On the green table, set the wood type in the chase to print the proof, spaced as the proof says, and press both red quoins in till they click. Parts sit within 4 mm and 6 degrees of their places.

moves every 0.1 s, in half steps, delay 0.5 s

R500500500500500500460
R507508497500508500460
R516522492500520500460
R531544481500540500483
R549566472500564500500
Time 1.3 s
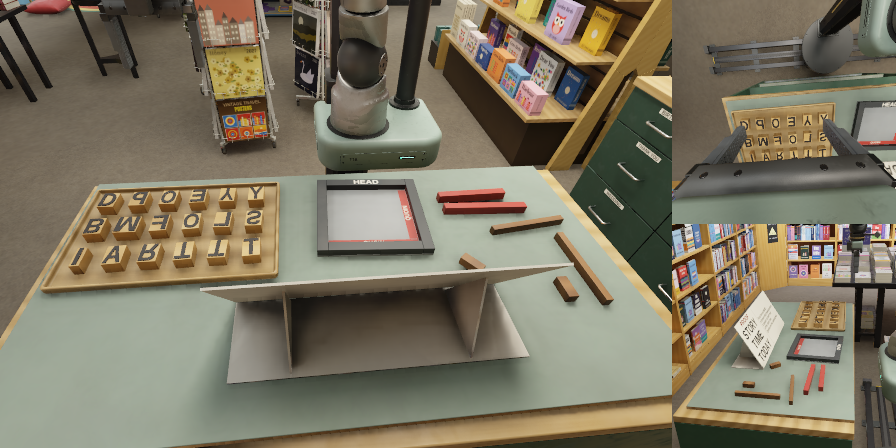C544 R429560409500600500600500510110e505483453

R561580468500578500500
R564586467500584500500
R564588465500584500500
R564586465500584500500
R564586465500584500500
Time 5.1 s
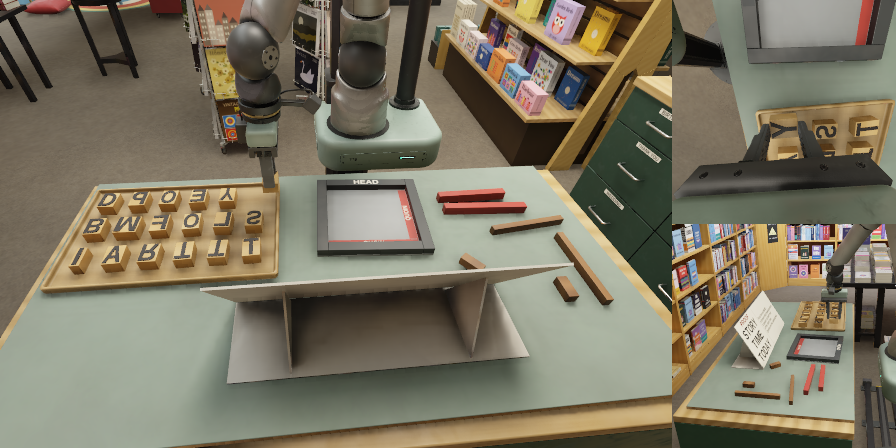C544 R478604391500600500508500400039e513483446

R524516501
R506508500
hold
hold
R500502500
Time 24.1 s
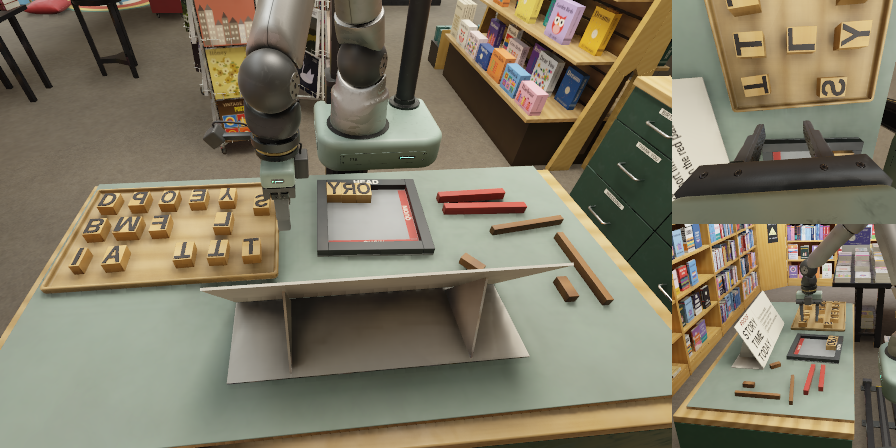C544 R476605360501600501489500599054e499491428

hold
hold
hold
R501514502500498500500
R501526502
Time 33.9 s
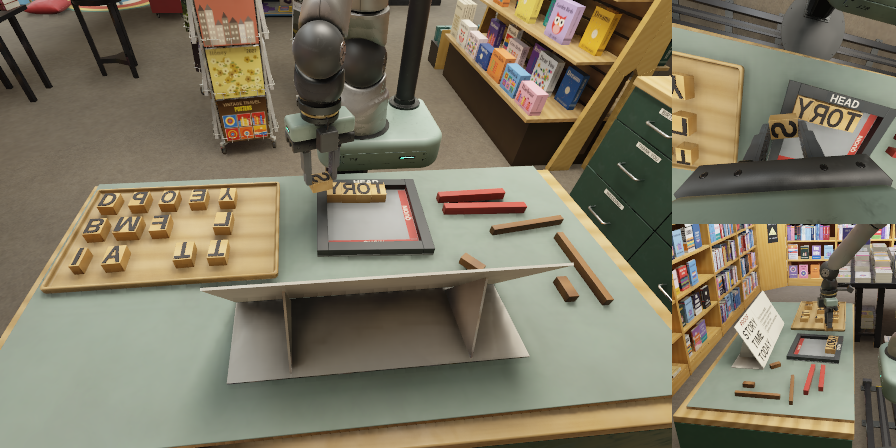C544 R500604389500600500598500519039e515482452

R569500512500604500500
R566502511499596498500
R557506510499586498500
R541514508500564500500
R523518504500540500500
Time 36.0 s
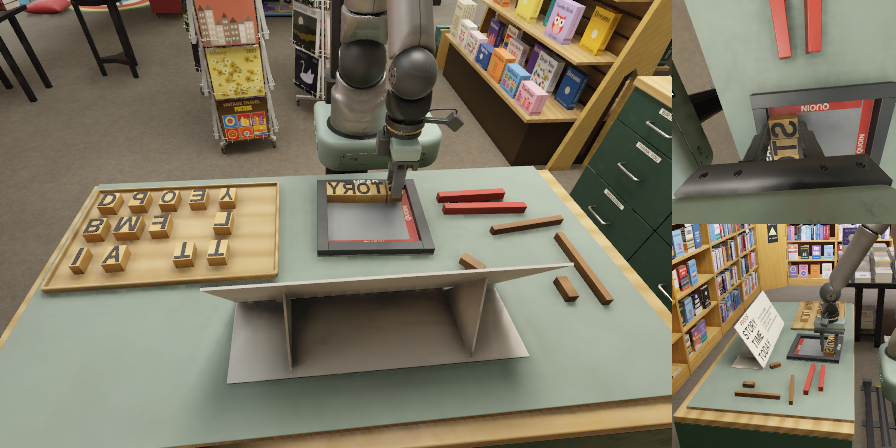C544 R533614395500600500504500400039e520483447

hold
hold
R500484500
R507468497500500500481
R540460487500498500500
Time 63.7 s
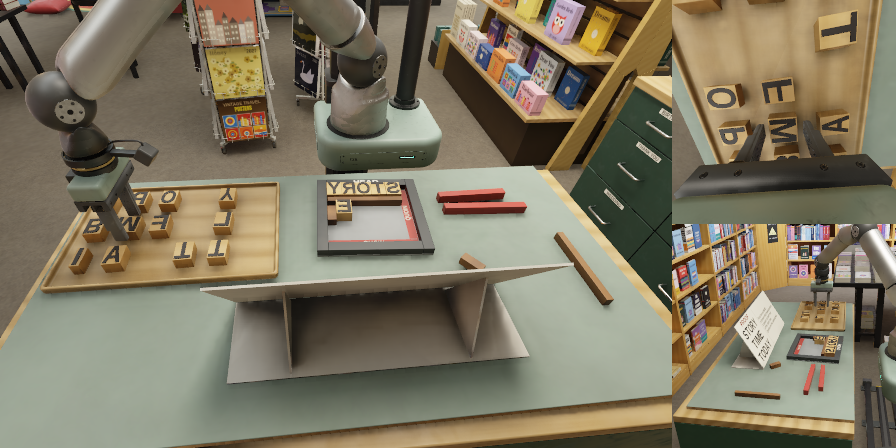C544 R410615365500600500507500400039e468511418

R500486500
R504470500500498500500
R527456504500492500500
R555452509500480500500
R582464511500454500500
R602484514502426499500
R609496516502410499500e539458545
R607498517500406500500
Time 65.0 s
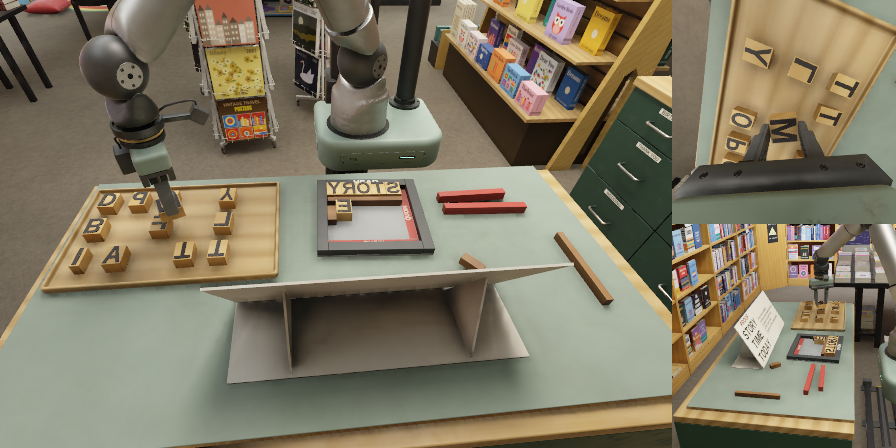C544 R437604369500600500565500424039e483495431

R608500514499402498500
R609500516502404499500
R608500514500404500500
R606500515500402500500
R605500517502402499500
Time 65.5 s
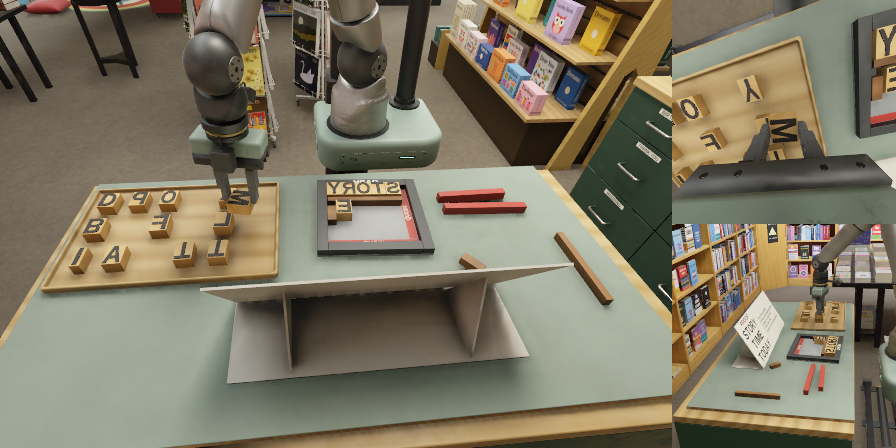C544 R467604374500600500600500508039e495488440

R602500514502410499500
R590502512499420498500
R566512511499440498500e501500497
R541520508500464500500
R520516501500484500500
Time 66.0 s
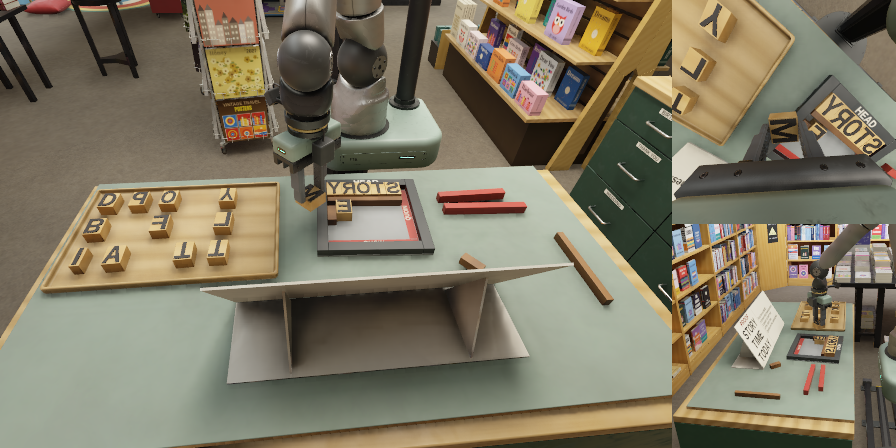C544 R497604378499600500552500586039e505484445

R506508500
R500502500
hold
hold
R500512500
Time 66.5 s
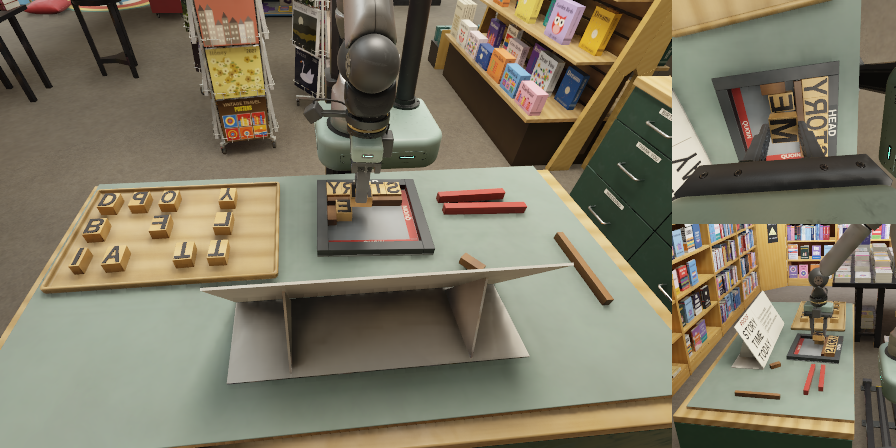C544 R516607381499600500497500600039e506484444

R500526500
R499530498
R500526500
R500518500
R498508501
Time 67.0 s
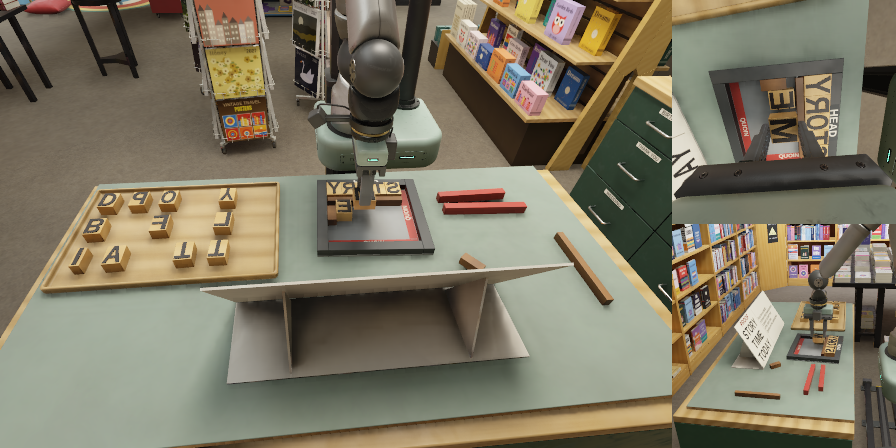C544 R517608381499600500496500600039e505485443

R496504500
R494502500500500500510
R496500500500500500506
hold
hold
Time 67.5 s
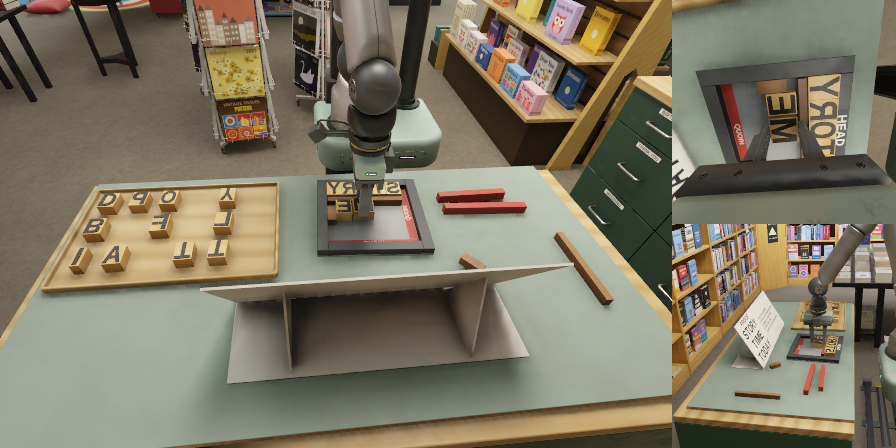C544 R516614381500600500496500600039e502486438

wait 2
R498484501
R490466497500500500509
R454460488
R415464473
R388478466501498497500
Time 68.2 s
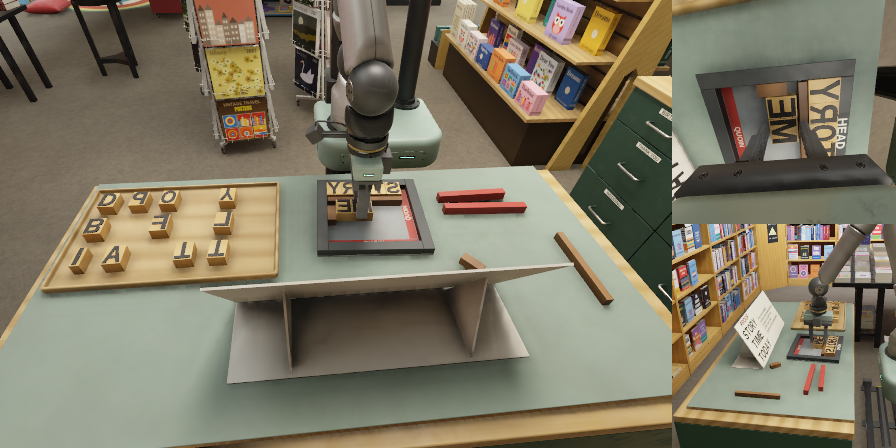C544 R515614381499600500496500600045e502487438

R377492464
R370500462500498500500
R370500462
R370500462
R370500462499498503500e428538480
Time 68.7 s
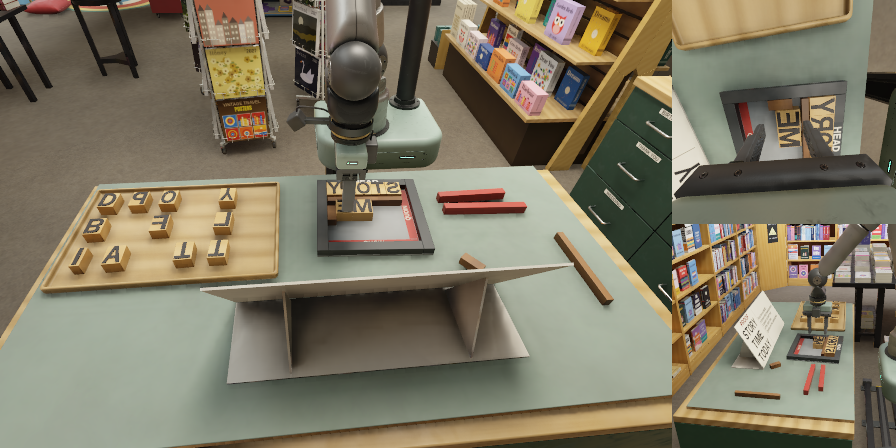C544 R502606377500600500496500600054e499486442

R369500460
R369500460
R372502462500498500500
R372502462
R370500462
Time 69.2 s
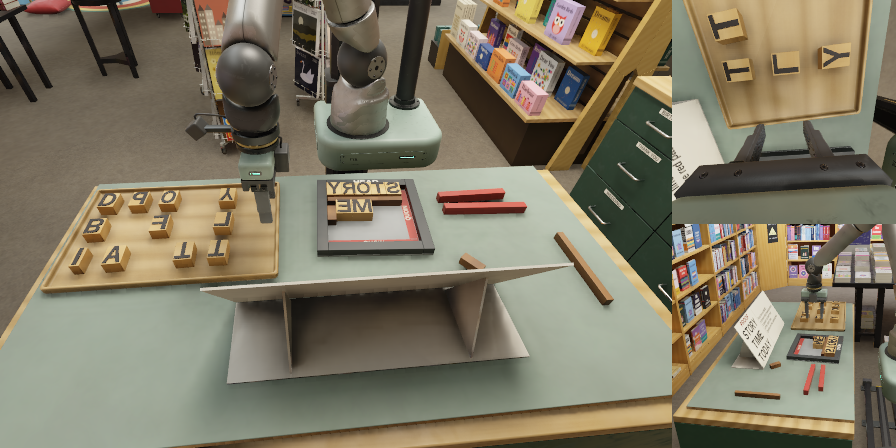C544 R466605366501600500494500600054e480494437

R373500461
R379500463499498503500
R391502467
R419510473
R448518481
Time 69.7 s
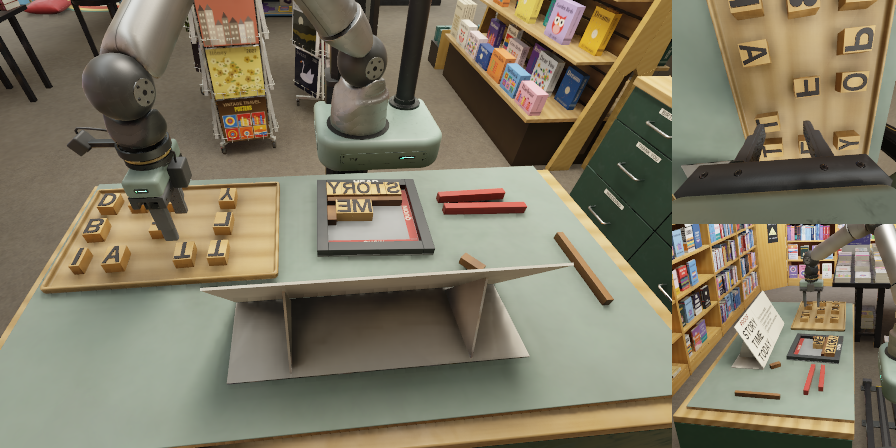C544 R430606356501600500493500600054e461510429

R477514490
R494506496
hold
hold
R500500500
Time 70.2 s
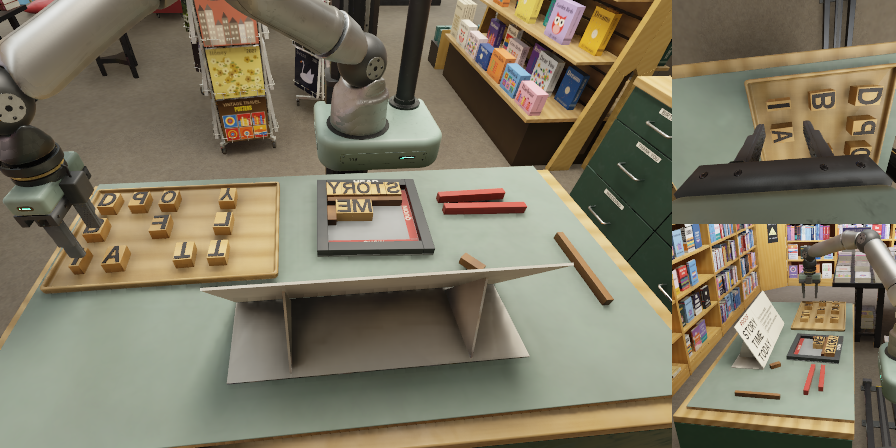C544 R401607347500600500492500600054e450529419

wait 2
R500512500500498500500
R499524498500496500500
R499526498
R499522498
R500514500
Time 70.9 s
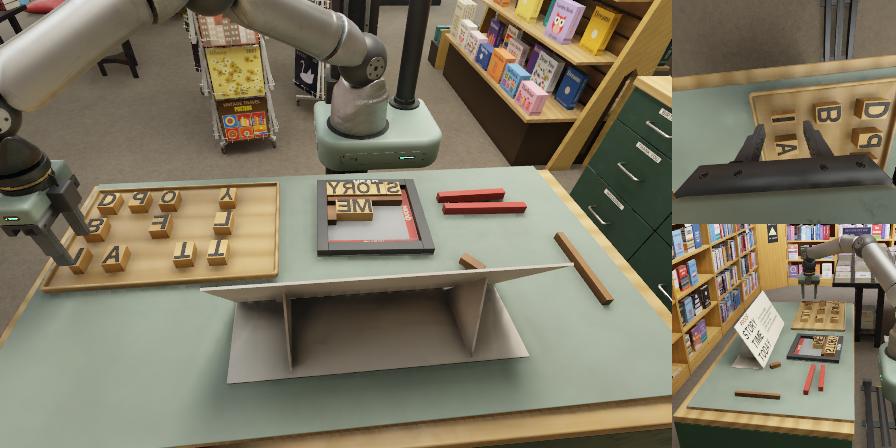C544 R399608346500600500492500600054e450530419

R500508500
hold
hold
R500500500500500500476
hold
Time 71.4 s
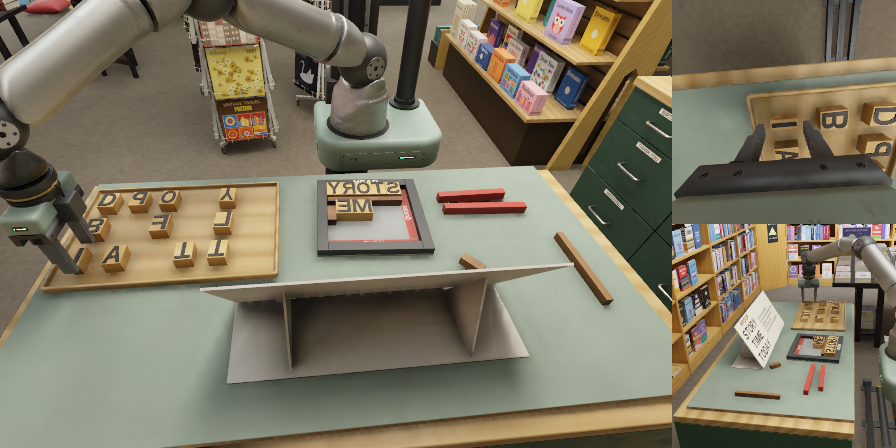C544 R399614346500600500490500600054e449532418

hold
hold
hold
hold
R500482500
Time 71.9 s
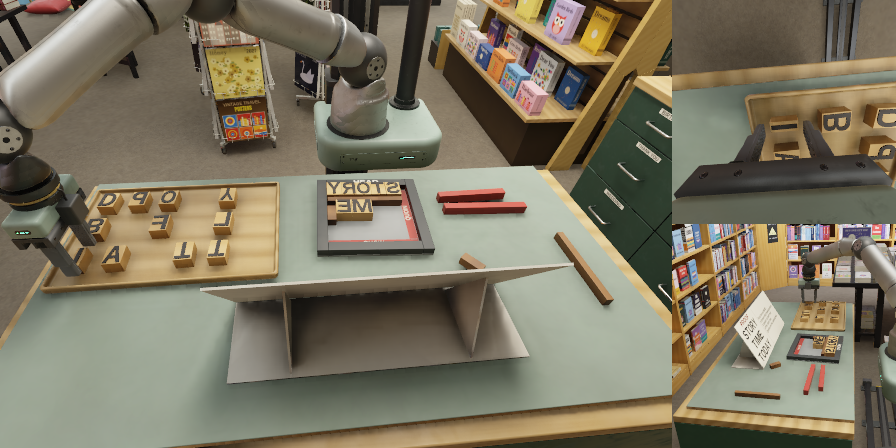C544 R399615346500600500490500600039e449532418

R505464502
R537452512
R574452521
R605466528e543416544
R620488533
R625500535501502497500
R629500534
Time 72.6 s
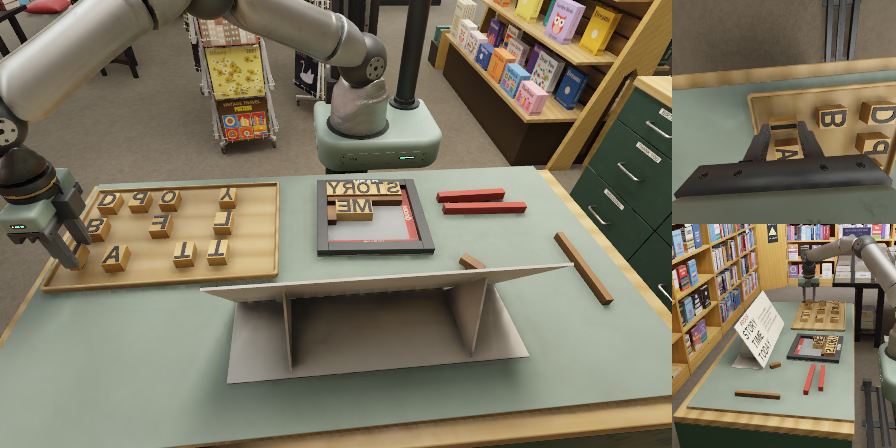C544 R400610347500600500490500600039e451527420

R629500534502502499500
R630500536500502500500
R628500537499502498500
R627500535501502497500
R626500533502502499500
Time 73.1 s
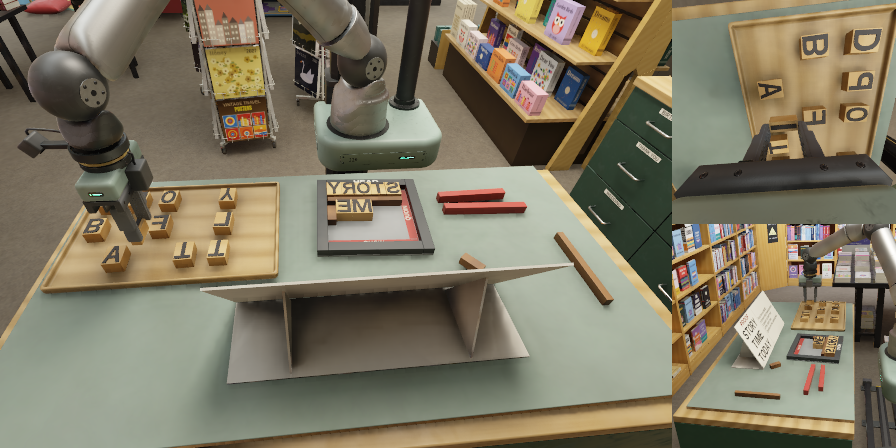C544 R431604355500600500491500600039e466505431

R627500535
R627498535499502498500
R627498535
R627500535502502499500
R627500535502502499500
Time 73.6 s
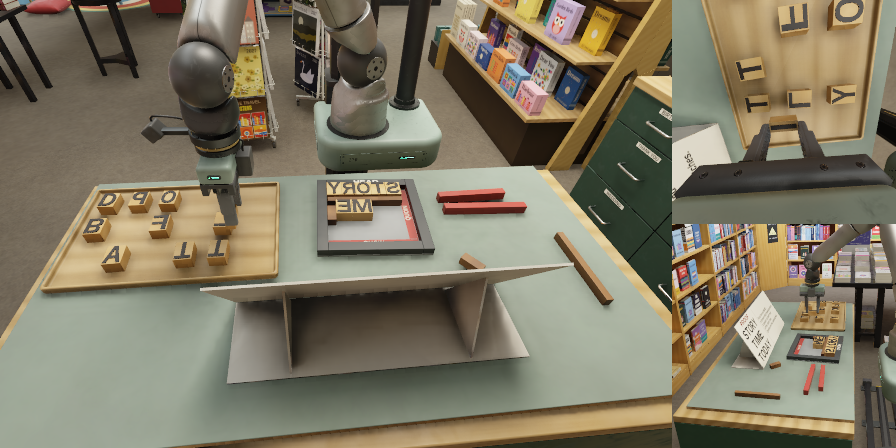C544 R467604365500600500493500600039e485492438

R620500533
R606502530499502498500
R579512521e514498497
R550520513
R523516504
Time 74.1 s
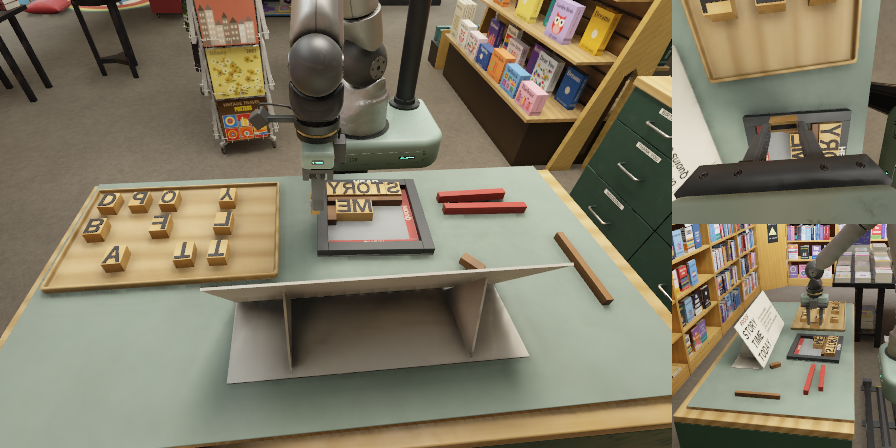C544 R502604375499600500495500600039e503485444

R509508501
hold
hold
hold
R500514500
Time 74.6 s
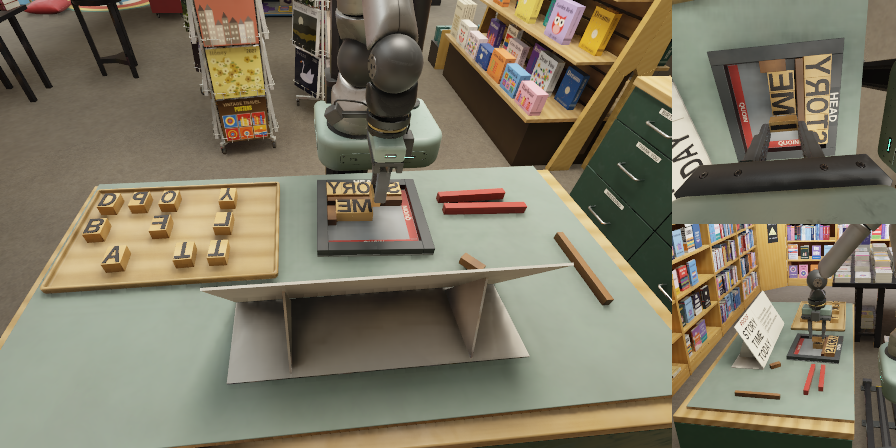C544 R525607381500600500496500600039e508484443

R500528500
R500530500
R500524500
R500516500
R498510501
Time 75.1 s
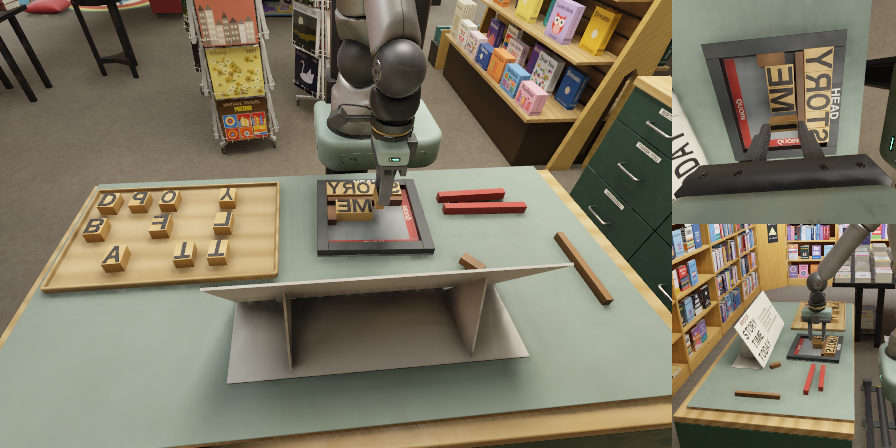C544 R525608381500600500496500600039e507485442

R496506500
R494502500500500500510
R496500500500500500506
hold
hold
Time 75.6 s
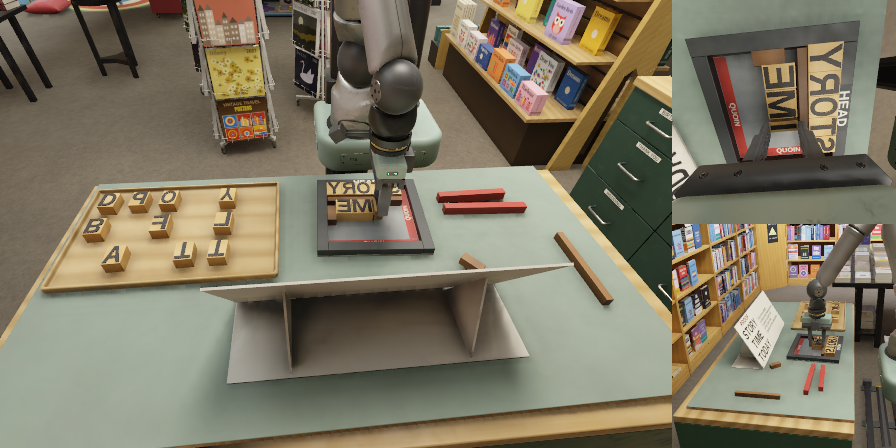C544 R525614381500600500496500600039e505487436

hold
hold
hold
R498482501
R490466497500500500509
R457460482
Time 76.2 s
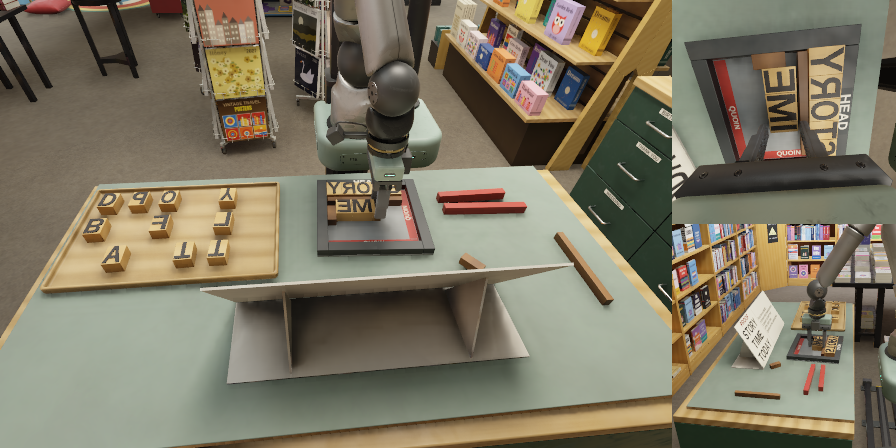C544 R524615381500600500496500600045e504487436

R417462463
R390478454
R378494450501498502500
R375500447
R373500448500498500500
R372500446e425536473
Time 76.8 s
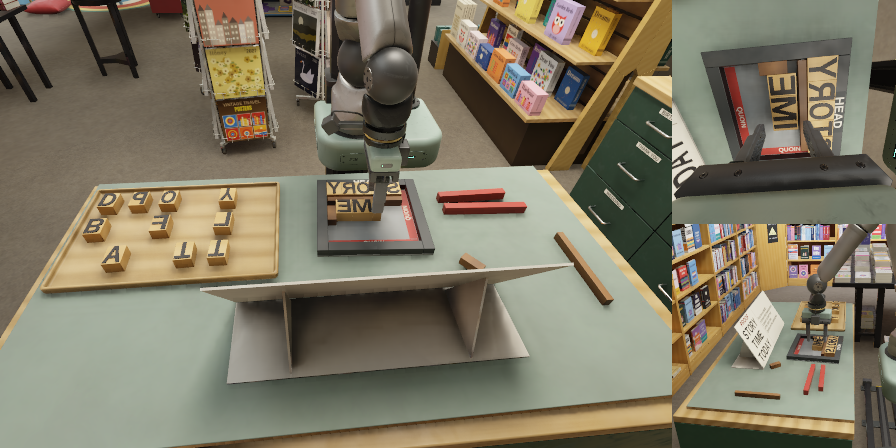C544 R517607378500600500496500600054e504485442

R375500447
R383500451499498503500
R395502455
R421510466
R446518478500500500500
